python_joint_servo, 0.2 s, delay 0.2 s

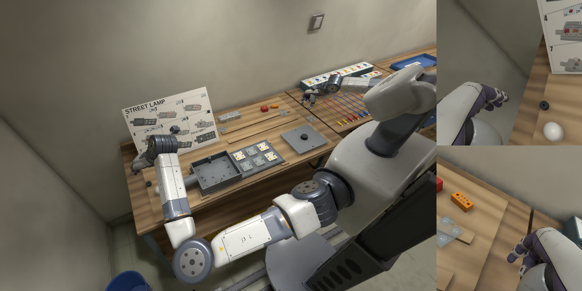R joints 86 82 -98 102 -112 48 -130, 545 -456 62, 1 16 -99, 95 -30 -4, 31, tips 15 15 124, 15 78 125, 7 44 74, -10 40 66, -21 39 59. L joints 51 74 -31 100 55 -89 48, 542 512 201, 0 0 -100, -83 -55 0, 96, tips 15 12 123, 21 -106 124, 4 -106 125, -13 -107 122, -28 -104 102. Torso joints 645. Base. Camera -17 581 854, 57 -39 -72, -59 -80 -4
right.servo_j([1.507, 1.430, -1.704, 1.775, -1.963, 0.834, -2.270])
right.gripper.move(0.031)
right.move_thumb(0.015, 0.015, 0.124)
right.move_index(0.015, 0.078, 0.125)
right.move_middle(0.007, 0.044, 0.074)
right.move_ring(-0.010, 0.040, 0.066)
right.move_little(-0.021, 0.039, 0.059)
left.servo_j([0.894, 1.292, -0.535, 1.754, 0.953, -1.547, 0.833])
left.gripper.move(0.096)
left.move_thumb(0.015, 0.012, 0.123)
left.move_index(0.021, -0.106, 0.124)
left.move_middle(0.004, -0.106, 0.125)
left.move_ring(-0.013, -0.107, 0.122)
left.move_little(-0.028, -0.104, 0.102)
torso.move(0.645)
base.move(0.000, 0.000, 0.000)

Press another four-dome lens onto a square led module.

right.servo_j([1.475, 1.505, -1.721, 1.933, -2.140, 0.854, -2.309])
right.gripper.move(0.032)
right.move_ring(-0.010, 0.040, 0.065)
right.move_little(-0.022, 0.039, 0.059)
left.servo_j([0.895, 1.290, -0.536, 1.753, 0.952, -1.547, 0.832])
